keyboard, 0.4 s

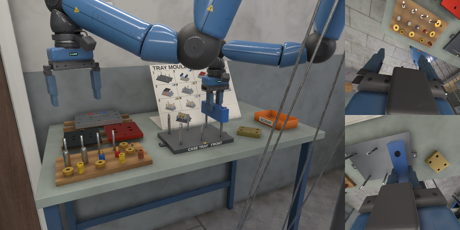R 161 264 888, 0 100 0, 92 0 39, 30. L -245 142 583, 0 100 0, 79 0 61, 94. Base. Camera 384, 0 31 95, 100 1 0

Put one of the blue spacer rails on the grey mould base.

R> f26 x13
